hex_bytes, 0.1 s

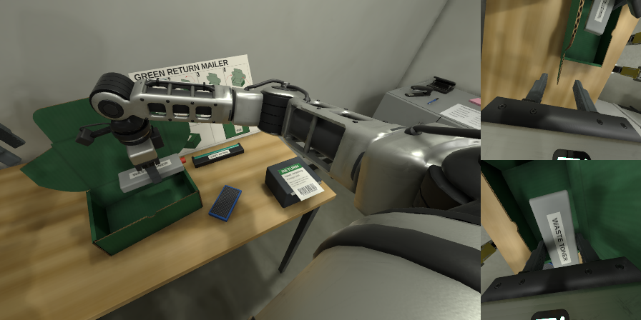R -221 361 329, -6 99 12, -49 -14 86, 56. L -441 249 277, 18 98 11, 54 0 -84, 50. Base. Head -36 45. Camera 1351, 0 71 71, 100 0 0

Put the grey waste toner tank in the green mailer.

8B081A8507FB8037D294D8008008008027F78068B0800800800800800
